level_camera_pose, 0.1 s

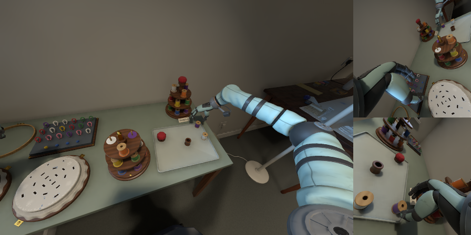R 162 453 448, 0 100 0, -98 -1 19, 40, tips 12 13 105, 20 65 105, 6 66 105. L -390 247 133, 1 100 0, -27 0 -96, 39, tips 12 -13 104, 20 -65 105, 5 -65 105. Base. Head -20 31. Camera 519, 6 71 70, 100 -9 0
R541613362500600500402499519040t500500500i500500500m500500500 L402562283501600500473500404039t500500500i500500500m500500500 B500500500 E500500

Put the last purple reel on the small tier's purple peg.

R541616362500600500402500519038t500502500i500499500m500499500 Li500499500
